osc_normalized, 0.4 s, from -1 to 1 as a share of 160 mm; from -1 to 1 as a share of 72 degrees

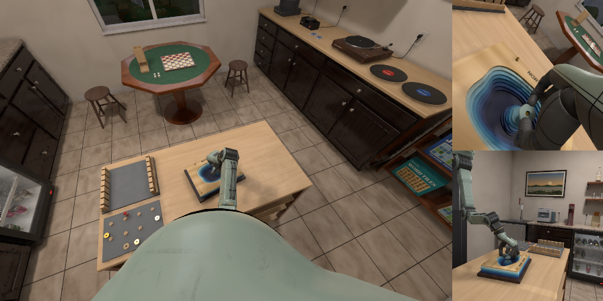R 626 -26 68, -4 -7 -100, 84 53 -7, 13, tips 23 33 130, 24 76 130, 8 54 78, -13 50 69. Base. Camera 103 -11 954, 59 -9 -81, -15 -99 0

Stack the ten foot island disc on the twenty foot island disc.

[-0.002, -0.002, -0.051, 0.000, 0.000, 0.000, 1.00, 0.000, 0.000, 0.000, 0.000, 0.000, 0.000, 0.000, 0.000, 0.000, 0.000, 0.000, 0.000, 0.000, 0.000, 0.000]
